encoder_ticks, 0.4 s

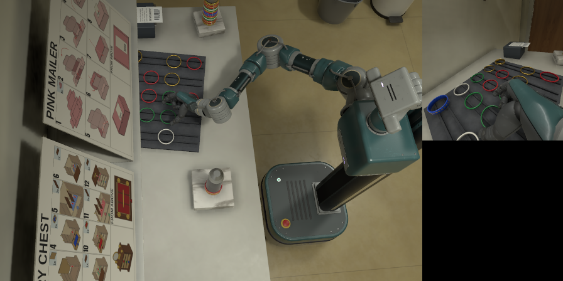R joints 55 45 -63 102 12 -87 139, 663 -225 55, 67 17 -72, 26 -97 0, 51, tips 15 2 125, 15 92 126, 6 43 74, -10 40 66, -21 39 60. Torso joints 622. Base. Camera 687 458 1514, -11 -36 -93, -99 10 8
2679,2557,1327,3204,2188,1055,3630,51,15,2,125,15,92,126,6,43,74,-10,40,66,-21,39,60,622,0,0,2048

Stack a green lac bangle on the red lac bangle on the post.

2669,2555,1325,3198,2177,1064,3637,51,15,2,124,15,92,126,6,43,73,-10,41,65,-22,39,59,622,0,0,2048
